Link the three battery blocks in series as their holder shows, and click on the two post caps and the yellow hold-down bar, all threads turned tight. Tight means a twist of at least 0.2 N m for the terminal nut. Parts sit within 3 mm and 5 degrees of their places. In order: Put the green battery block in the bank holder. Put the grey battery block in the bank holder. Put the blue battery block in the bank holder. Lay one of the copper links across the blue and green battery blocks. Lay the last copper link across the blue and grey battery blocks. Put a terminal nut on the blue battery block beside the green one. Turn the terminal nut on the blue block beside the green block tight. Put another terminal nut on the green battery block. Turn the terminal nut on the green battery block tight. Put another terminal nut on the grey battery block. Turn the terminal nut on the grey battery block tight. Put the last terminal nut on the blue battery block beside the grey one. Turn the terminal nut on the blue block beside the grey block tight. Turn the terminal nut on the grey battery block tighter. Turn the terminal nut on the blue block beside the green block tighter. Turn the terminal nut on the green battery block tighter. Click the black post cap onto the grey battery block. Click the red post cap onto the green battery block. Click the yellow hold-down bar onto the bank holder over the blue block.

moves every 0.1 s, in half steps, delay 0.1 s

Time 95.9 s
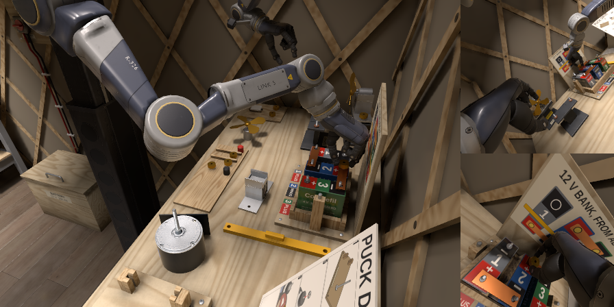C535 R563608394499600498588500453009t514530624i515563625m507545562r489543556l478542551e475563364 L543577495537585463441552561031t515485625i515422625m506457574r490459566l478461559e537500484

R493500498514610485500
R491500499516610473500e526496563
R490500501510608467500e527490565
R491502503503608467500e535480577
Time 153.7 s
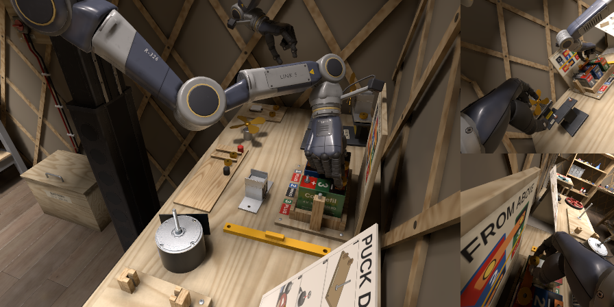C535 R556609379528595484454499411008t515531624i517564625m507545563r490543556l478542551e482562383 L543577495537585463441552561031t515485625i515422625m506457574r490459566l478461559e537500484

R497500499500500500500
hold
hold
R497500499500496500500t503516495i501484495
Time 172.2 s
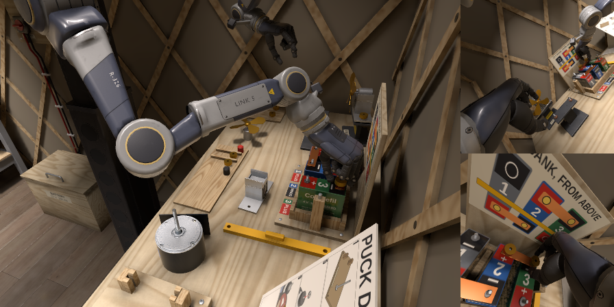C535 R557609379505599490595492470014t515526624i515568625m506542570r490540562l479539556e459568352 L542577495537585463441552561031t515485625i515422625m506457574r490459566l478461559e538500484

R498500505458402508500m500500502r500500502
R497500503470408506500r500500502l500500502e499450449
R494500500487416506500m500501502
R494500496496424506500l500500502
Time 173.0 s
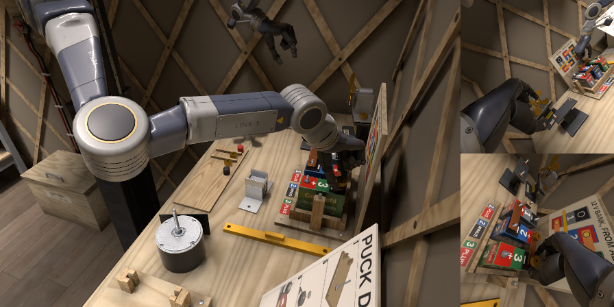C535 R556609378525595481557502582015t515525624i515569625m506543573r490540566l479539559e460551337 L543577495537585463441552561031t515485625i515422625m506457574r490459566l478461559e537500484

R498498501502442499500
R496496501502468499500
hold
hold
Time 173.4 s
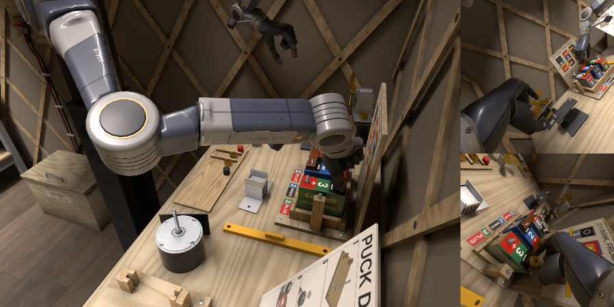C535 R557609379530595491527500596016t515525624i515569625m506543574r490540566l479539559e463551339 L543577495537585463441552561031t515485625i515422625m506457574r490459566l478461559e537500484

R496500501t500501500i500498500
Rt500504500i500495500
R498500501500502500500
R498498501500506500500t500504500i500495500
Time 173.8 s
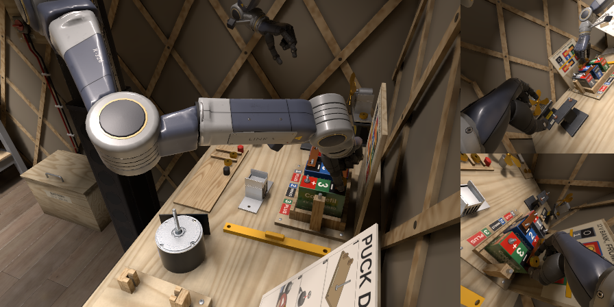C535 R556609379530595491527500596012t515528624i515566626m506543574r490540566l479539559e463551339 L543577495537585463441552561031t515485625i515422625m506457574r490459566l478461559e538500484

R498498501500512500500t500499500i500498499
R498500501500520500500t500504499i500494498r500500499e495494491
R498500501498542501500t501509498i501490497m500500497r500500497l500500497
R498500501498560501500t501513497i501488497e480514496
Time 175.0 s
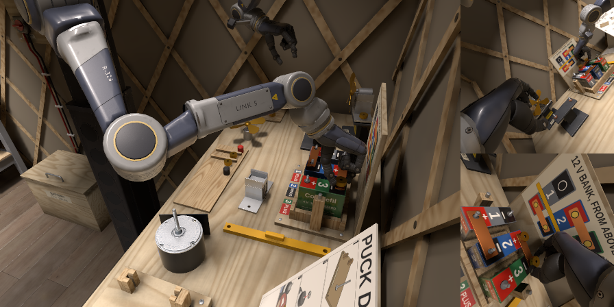C535 R557609379500599483600499494009t515530624i516564625m507544566r490540559l479540553e461567353 L543577495537585463441552561031t515485625i515422625m506457574r490459566l478461559e538500484

R495498493525602492500e528512543
R494498496517600488500m500501498r499501499l500500499e535506547
R493498498514600485500
R491500499514602478500
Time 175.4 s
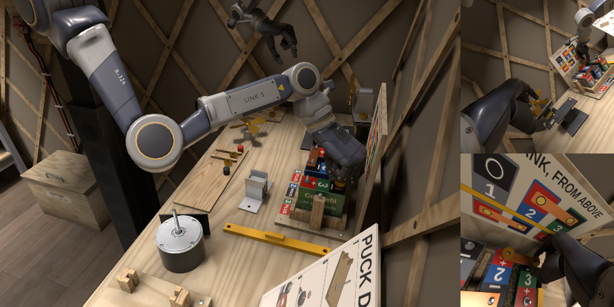C535 R557609379503600502567499426009t515530624i516564625m507545563r490541557l478542552e468569363 L543577495537585463441552561031t515485625i515422625m506457574r490459566l478461559e537500484

R489500499513602470500r500502499e528500552
R490500501508600468500e535492551
R492500503503598472500e546482560
R495500504499586484500e554468564
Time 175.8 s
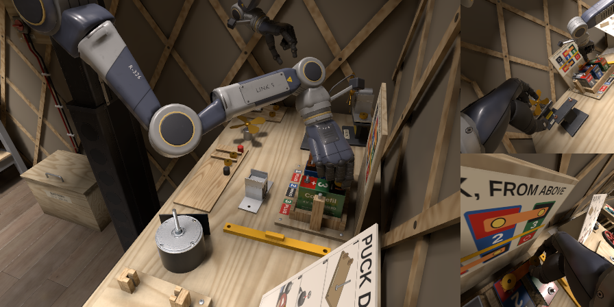C535 R556609379526596498496499400009t515530624i516564625m507545563r490543556l478541551e475568375 L543577495537585463441552561031t515485625i515422625m506457574r490459566l478461559e538500484

R497500503498570494500
R497498503499542498500
R496498501502514499500
hold
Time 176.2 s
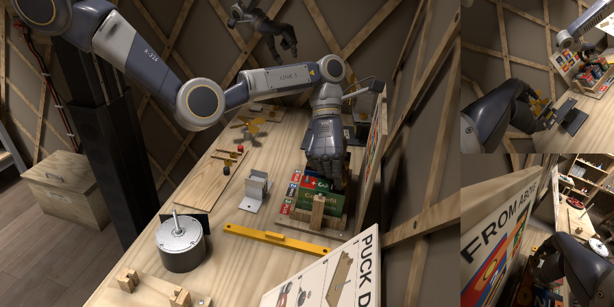C535 R556609379527595485455499411009t515530624i516564625m507545563r490543556l478541551e482562383 L543577495536585463441552561031t515485625i515422625m506457574r490459566l478461559e538500484

hold
R496498499500496500500t501509497i501490497
R497498499500490500500t500503499i500496499
R497500497500464500500t500499500i500501500
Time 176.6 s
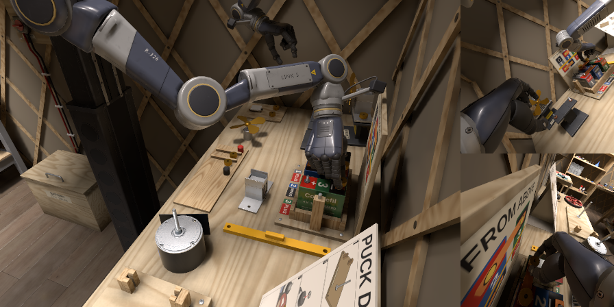C535 R556609379527595486456499410010t516529624i516564625m507545563r490543556l478541551e482563383 L543577495537585463441552561031t515485625i515422625m506457574r490459566l478461559e538500484

R496498495501434502500t500498500i500502500
R498498494501412515500t500497500i501503500e447532434
R502498495496402527500
R503498497485398531500i500501500m500500501
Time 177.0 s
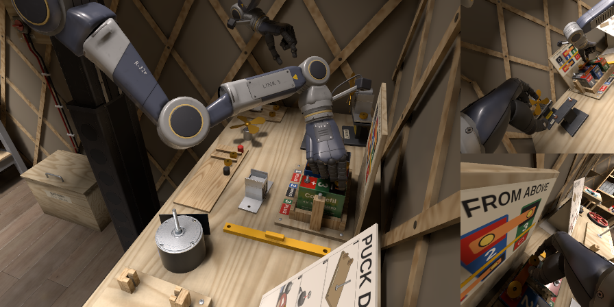C535 R556609379523597500507498400014t516527624i516567625m507545563r490543556l478541551e471569370 L542577495537585463441552561031t515485625i515422625m506457574r490459566l478461559e537500484

R504498501476398527500m500499505r500499502l500499504e474498448
R501498502479398518500t499499500m500498507r500498506l500499503
R498498501484398510500m500499507r500499504l501498506e450502441
R496498501480398509500m499500506r500497504l501499504
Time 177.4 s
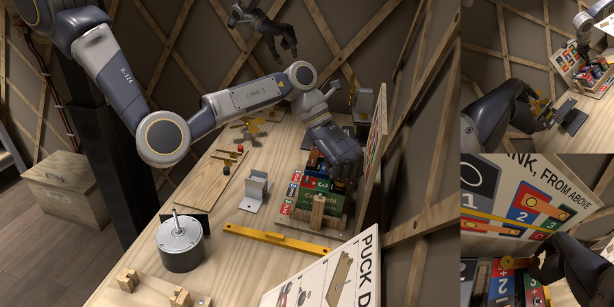C535 R557609379506600496576493435015t515526624i516568626m507543569r490541560l478540554e462570358 L543577495536585463441552561031t515485625i515422625m506457574r490459566l478461559e537500484

R496498501472398510500m500500502r500498504l500500503
R498498505463398511500m500500502l500500502e490466446
R496500506458402508500m500500502
R494500502470408506500r500501502e499450448
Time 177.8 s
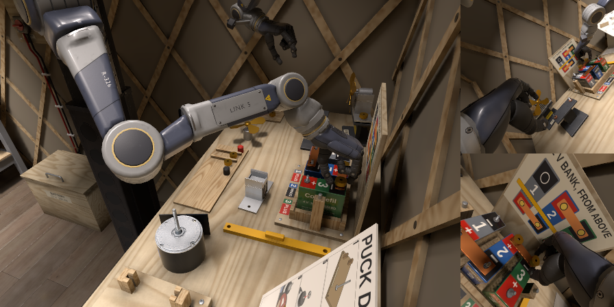C535 R557609379508597477599494509015t515526624i516568626m507543573r490539564l478539559e459563347 L543577495537585463441552561031t515485625i515422625m506457574r490459566l478461559e537500484

R494500500487416506500l501500501
R494498496498422505500i499500500
R495498493499428503500
R498498494500434500500
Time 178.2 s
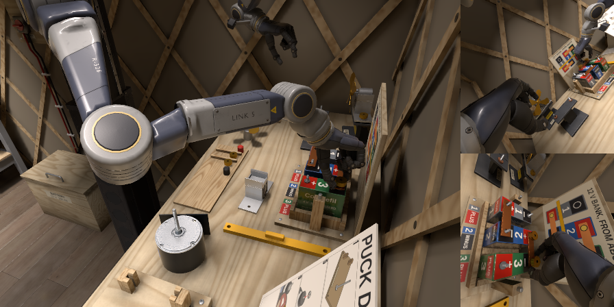C535 R556609379520595476575501567015t515526624i515568626m506543574r490540566l479539560e459553337 L543577495537585463441552561031t515485625i515422625m506457574r490459566l478461559e537500484

R499498496503434501500
R497496497503432501500
R497496499502442499500
R497498503501468497500
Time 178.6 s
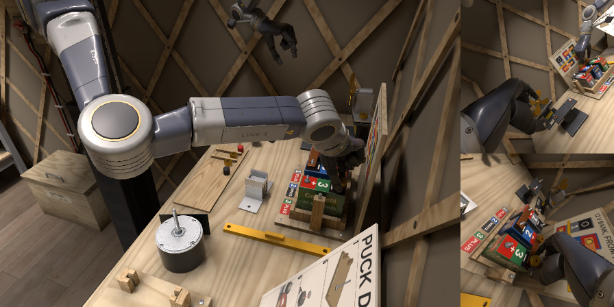C535 R556609378528595489534501594015t515526624i515568626m506543574r490540566l479539560e463552339 L543577495537585463441552561031t515485625i515422625m506457574r490459566l478461559e537500484

hold
hold
R497498499
Rt500504501i500494500
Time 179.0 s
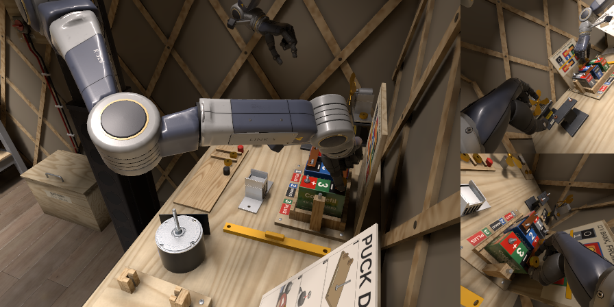C535 R556609379530595492526500597015t515526624i515568626m506543574r490540566l479539560e463552340 L543577495537585463441552561031t515485625i515422625m506457574r490459566l478461559e538500484

hold
R498498501498502501500t500504500i500494500
R497498499498504501500t500502499i500497499
R497500499500506500500t500506498i501492498m500500499r500500499l500500499
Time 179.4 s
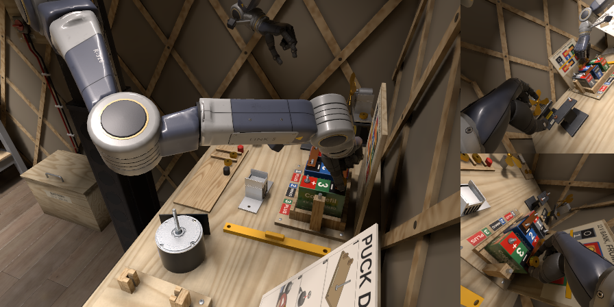C535 R556609379530595491527501596011t515528625i515565626m506543574r490540566l479539560e463551339 L543577495537585463441552561031t515485625i515422625m506457574r490459566l478461559e537500484

R498500501502514499500t501511497i502488496m500500497r500500497l500500497e496496495
R498500501500528500500t501513496i502485495
R498500501498550501500i502486496m500500497r500500497l501500497
R499500503500566500500t502513497i502487496m500500497r500500497e476528504
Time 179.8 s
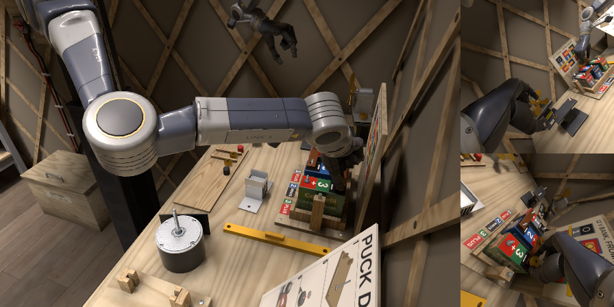C535 R557609379527595486543501590009t514529624i515563625m506543571r490540563l479539557e461551337 L543577495537585463441552561031t515485625i515422625m506457574r490459566l478461559e538500484

R499498503499572498500m500500497l501501498e478552522
R499498503499574498500m500500497r500500497l500500498
R500498500502578499500
R502498499505586502500m500500497r500501497l500500498
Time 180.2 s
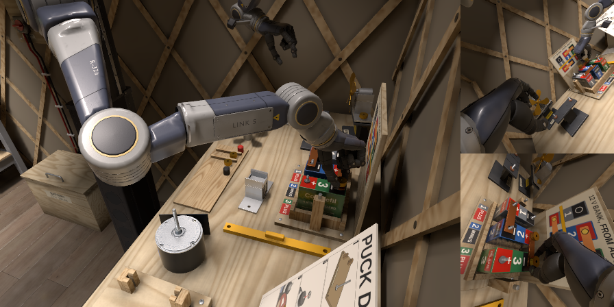C535 R557609379517595474583500555009t514530624i515564625m507543568r490540560l479540554e458560343 L543577495537585463441552561031t515485625i515422625m506457574r490459566l478461559e537500484

R503498497516592503500
R502498493532598502500m500500497l500501498
R499498492539600497500e515522543
R497498492532602493500m500501498r499501499e521514542
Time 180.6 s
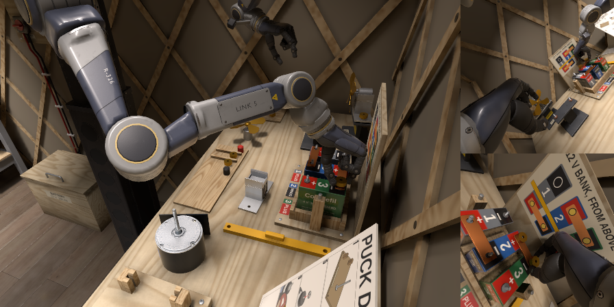C535 R557609379499599487599499487009t515530624i515564625m507543564r490541557l479540552e462567354 L543577495537585463441552561031t515485625i515422625m506457574r490459566l478461559e537500484

R494498496522602490500e531510546
R495500498515602488500m500501499r500501499l500501499
R493500498513602483500
R491500499514600474500e527502548
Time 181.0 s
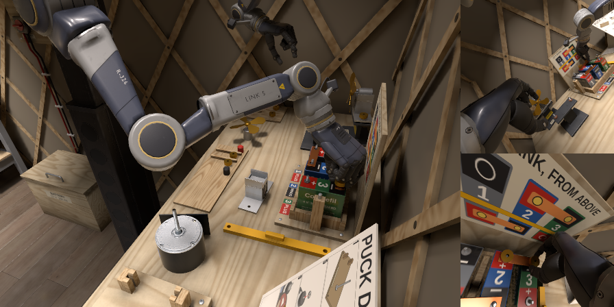C535 R557609378504600503561500421009t515530624i515564625m507545563r490542556l478541551e468569365 L543577495537585463441552561031t515485625i515422625m506457574r490459566l478461559e537500484

R490500501510600469500r499501499e527498548
R491500503504602469500e539488557
R493500505500596475500
R497500503499580485500
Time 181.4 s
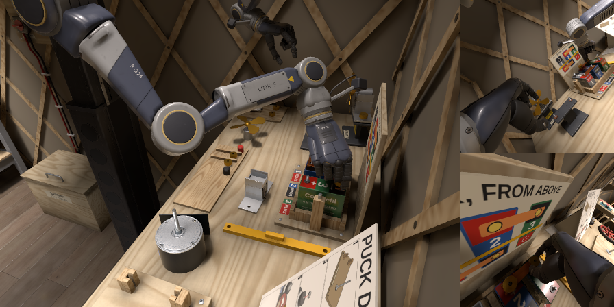C535 R556609379527596496489499401009t515530624i515563625m507545563r490543556l478542551e476567377 L543577495537585463441552561031t515485625i515422625m506457574r490459566l478461559e537500484

R499500503501558496500
R498498501500530500500
hold
hold
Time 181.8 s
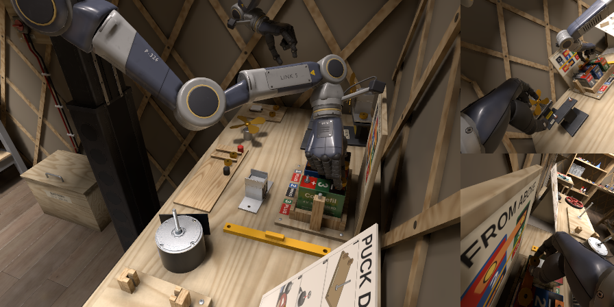C535 R556609379527595485455499411009t515530624i515564625m507545563r489543556l478542551e482562383 L543577495537585463441552561031t515485625i515422625m506457574r490459566l478461559e537500484

hold
R496500499500498500500t501508498i501492498
R497500499500490500500t500501500i500499500
R497498497502464499500t500499500i500501500
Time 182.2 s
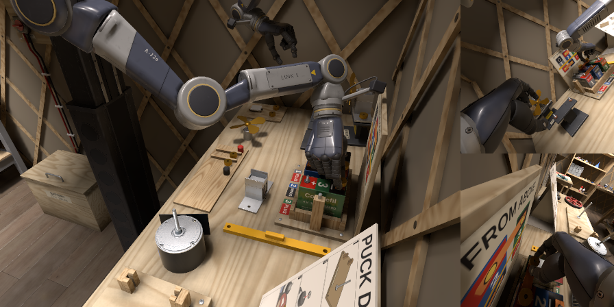C535 R556609379527595486456499410010t515529624i515564625m507545563r489543556l478542551e482563383 L543577495537585463441552561031t515485625i515422625m506457574r490459566l478461559e537500484

R496498495501436502500t500497500i500502500
R498498494499414515500t500496500i500502500e451528437
R502498495495402527500
R503498497486398532500m500500501r500500501l500500501
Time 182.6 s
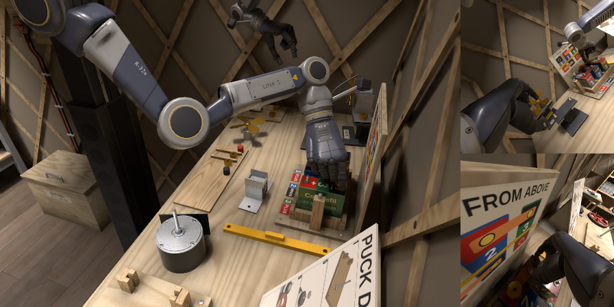C535 R556609379523597500508498400015t515526625i515567626m507545563r489543556l478542551e471569370 L542577495537585463441552561031t515485625i515422625m506457574r490459566l478461559e537500484

R503498501478398529500i500501500m500499505r500500503l500498504e474498448
R501498502479398518500m500498507r501497505l500499503
R498498501484396508500m500499505r500498506l501498505
R496500501480398509500r500499503l501500503e454496442
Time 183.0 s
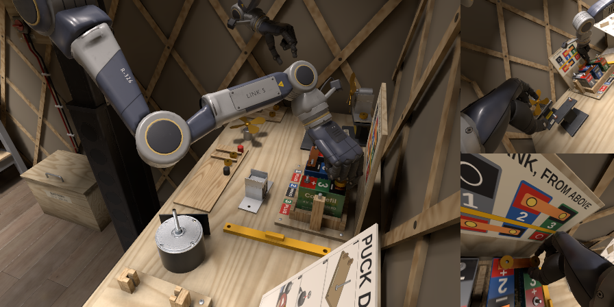C535 R557609379506600496577493436016t515525625i515568626m507543568r490541560l478540554e462570358 L543577495536585463441552561031t515485625i515422625m506457574r490459566l478461559e538500484

R496498501472398510500m500500502r500500502l500501503
R497498503463398511500r500500502l500500502e490464446
R498500505458402508500m500500502
R497500503470410506500m500500502r500500502e501450449
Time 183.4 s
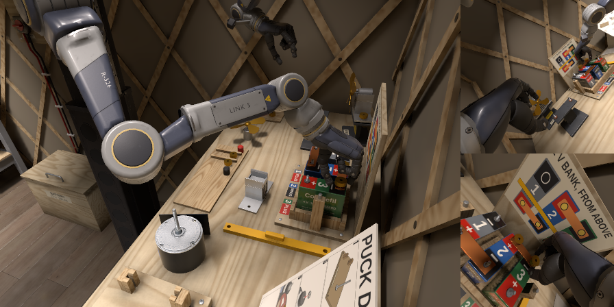C535 R557609379508597477599494510016t515525625i515568626m507543570r490540563l478540558e459563347 L543577495537585463441552561031t515485625i515422625m506457574r490459566l478461559e537500484

R494500500487418506500m499500502r500500502l501500501
R494498496498424505500m499500502r500500502l501500501
R495498493501428502500
R495498493501432502500m500501502l500499501
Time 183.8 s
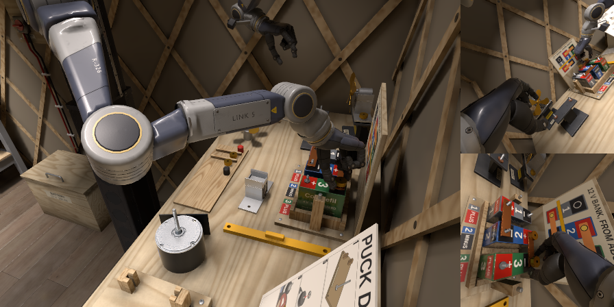C535 R556609379520595476575501566016t515525625i515569626m506543573r490540566l479540559e459553338 L543577495537585463441552561031t515485625i515422625m506457574r490459566l478461559e537500484

R498498494500434500500
R499496498502432499500
R498496501502440499500
R496496501502466499500
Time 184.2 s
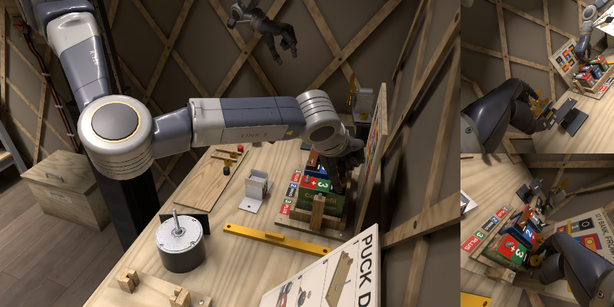C535 R557609378529595489534501594016t515525625i515569626m506543574r490540566l479539560e463552339 L543577495537585463441552561031t515485625i515422625m506457574r490459566l478461559e537500484

R496498501
hold
hold
hold
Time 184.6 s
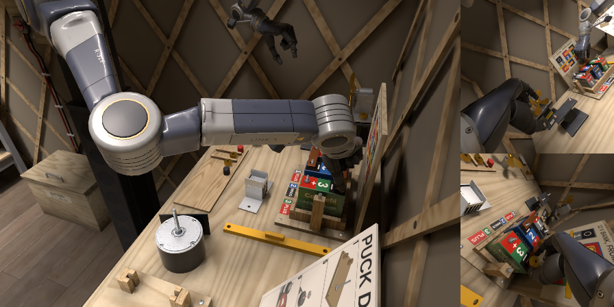C535 R557609379530595492525500597016t515525625i515569626m506543574r490540566l478539560e463552340 L543577495537585463441552561031t515485625i515422625m506457574r490459566l478461559e537500484

hold
R498500501
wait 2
Rt500502500i500496500
Rt500506500i500493500
R496498501500502500500i500493500
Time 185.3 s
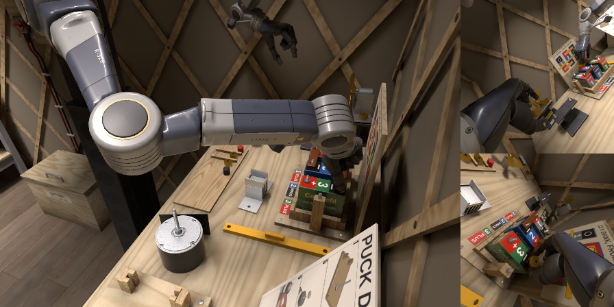C535 R557609379530595492525500597014t515526625i515567626m506543574r490540566l478539560e463552340 L543577495537585463441552561031t515485625i515422625m506457574r490459566l478461559e537500484

R496498501500504500500t500505500i500497499
R498500501500512500500t500504499i501494498l500500499
R498500501500522500500t501509497i502489497m500500498r500500498l501501498e493496492
R498500501498542501500t502514496i503485496m500500497r500500497l501500497
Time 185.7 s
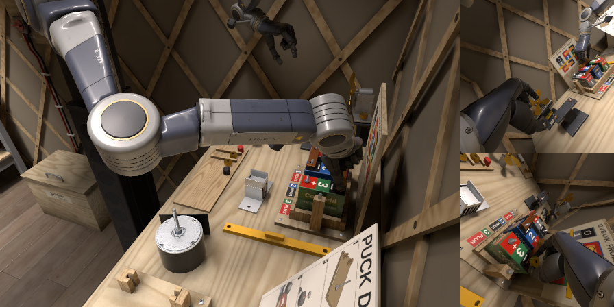C535 R557609379529595490531500595011t514528625i515564626m506544574r490540566l478539559e462552339 L543577495537585463441552561031t515485625i515422625m506457574r490459566l478461559e537500484

R499500503498562501500m500500497r500500497l501501497e478518499
R497498503499572498500m500500497r500500497e474546517
R499498503499574498500m500500497r500500497l501500498
R501500502502576499500t504513496m500500497r500500497l500500498
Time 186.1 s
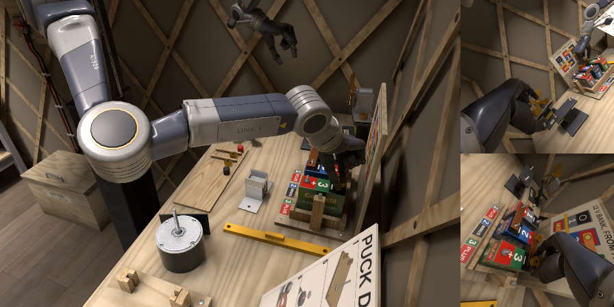C535 R557609379521595477571501571009t513529624i516564626m506544570r490540562l479540556e458558341 L543577495537585463441552561031t515485625i515422625m506457574r490459566l478461559e537500484

R501498502504584501500
R502498499510592503500i501486495m500500497r500501497l500500498
R501498496527598504500
R500498494540602499500m500500497r500501498l500501498
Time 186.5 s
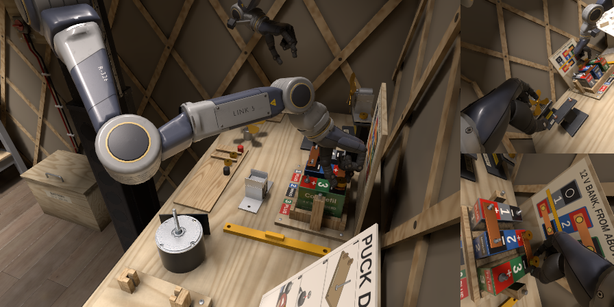C535 R557609379504597476599500513009t514529624i516563626m506544567r490540559l479540554e461566351 L543577495537585463441552561031t515485625i515422625m506457574r490459566l478461559e537500484

R495498493536602494500e518520545
R494498496525602492500m500500497r500501498l500501498e528510545
R495498498518604490500
R493498498514604487500
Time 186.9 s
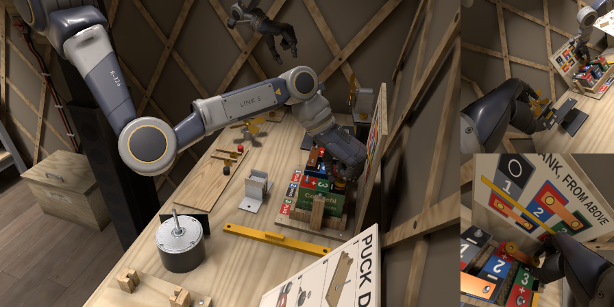C535 R557609379501600500580499440009t515529624i516563625m506544564r490541557l478541551e466569361 L543577495537585463441552561031t515485625i515422625m506457574r490459566l478461559e537500484

R489500499514602478500i502486496m500501499r499502499l500501500e534500550
R488500502513602470500e530498549
R489500504509602470500e537492557
R491500505502600474500e548480566
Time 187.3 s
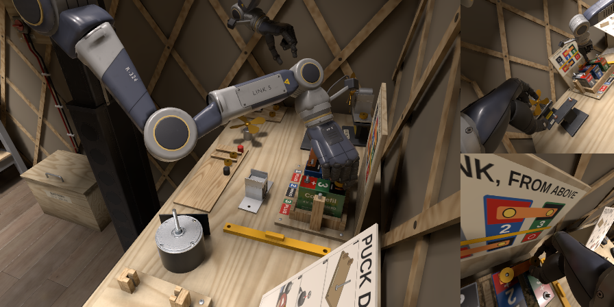C535 R557609379522598502515499401010t515530624i516564626m506545562r490543556l478542551e472569372 L543577495537585463441552561031t515485625i515422625m506457574r490459566l478461559e538500484

R494500506499588485500e556466565
R496500506498568494500
R497498503500538500500
R496498501
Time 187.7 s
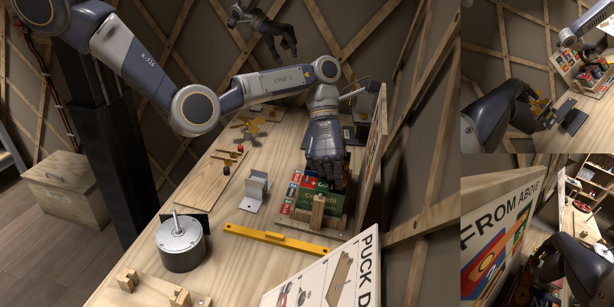C535 R556609379528595485457499410009t515530624i516564626m506545562r490543556l478542551e482562383 L543577495537585463441552561031t515485625i515422625m506457574r490459566l478461559e538500484

R496498501502502499500
hold
hold
R496498501500496500500t502509498i501489497
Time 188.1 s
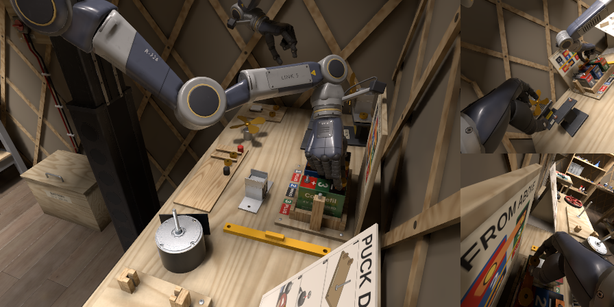C535 R556609379527595485454499411009t516530624i516564626m506545562r490543556l478542551e482562384 L543577495537585463441552561031t515485625i515422625m506457574r490459566l478461559e537500484

R496498499500490500500t500503499i500496499
R497498497500464500500t500499500i500501500
R496498495501434502500t499498500i500502500
R498498494501414515500t500497500i501502500
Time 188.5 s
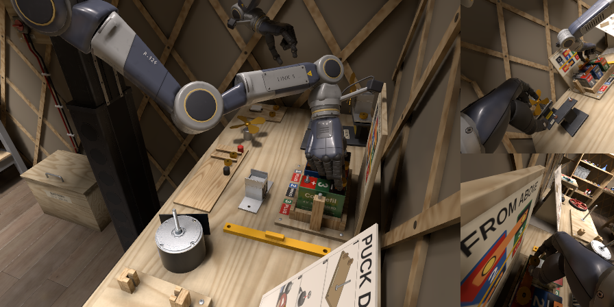C535 R556609379529595491473499404012t516529624i515566626m506545562r490543556l478542551e476568377 L543577495536585463441552561031t515485625i515422625m506457574r490459566l478461559e537500484

R501498496495402527500t500497500i501502500e462512439
R504498499484398533500t500499500i500501500
R503500501476398529500i500502500m500500501r500499501l500500501
R501500502479398518500i500501499m500499505r500498504l501498503e458506445
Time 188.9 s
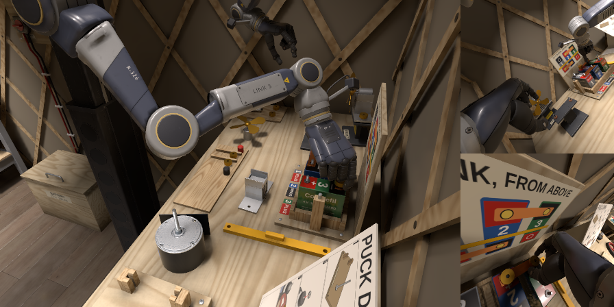C535 R557609379511599500546495411015t516526624i516568626m506545562r490543556l478542551e468570365 L543577495537585463441552561031t515485625i515422625m506457574r490459566l478461559e538500484

R498498501484396510500t500499500i500500499m500499506r500499503l501497504
R496498499482398508500m500500506r500499506l500499504e454496442
R496498501472398510500t499499500i499500500m500500506l500500503
R498498505461398509500m500500502r500500502l500500503e490466446
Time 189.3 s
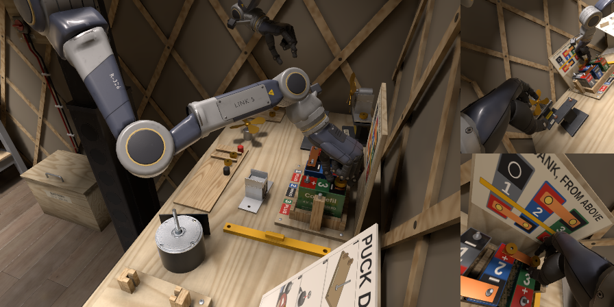C535 R556609379505599490595492471016t516526624i516569625m506544569r490541561l478540556e459569353 L542577495537585463441552561031t515485625i515422625m506457574r490459566l478461559e537500484

R498500505458400508500m500500502r500500502
R496500501472408505500m500500502r500500502
R493500498487416506500i500499500l501500501
R494498496496422506500m500500502r500500502l501500501
